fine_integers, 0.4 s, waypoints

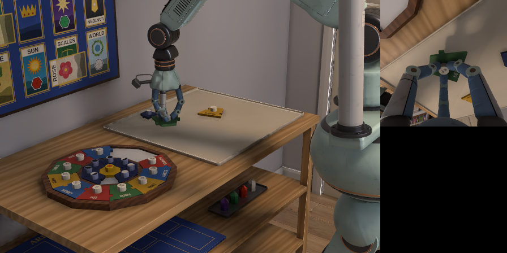R 545 117 77, 0 -1 -100, 49 -87 1, 16, tips 0 -14 146, 14 8 147, -15 9 146. Base. Camera -548 1356 707, 58 -72 -37, -78 -62 -1
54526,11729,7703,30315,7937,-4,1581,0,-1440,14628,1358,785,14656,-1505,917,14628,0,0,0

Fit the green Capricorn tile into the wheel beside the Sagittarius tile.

51463,23160,7600,31345,-1168,-4,135,0,-233,14026,-266,-176,13695,147,-65,13670,0,14,1
